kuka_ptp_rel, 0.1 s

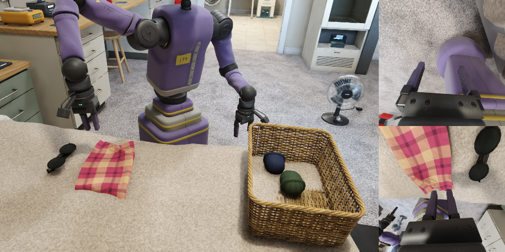R joints 34 128 -70 118 123 -37 19, 196 -409 698, 7 9 -99, -65 -75 -11, 18. L joints -3 29 -14 115 22 -90 23, 251 194 504, 0 0 -100, 0 -100 0, 68. Torso joints 138. Camera 978 -605 1148, -70 50 -51, 57 82 2

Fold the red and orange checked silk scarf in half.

R: PTP_REL {A1 -5.11, A2 -4.24, A3 7.70, A4 -2.90, A5 -3.66, A6 -2.22, A7 5.11}
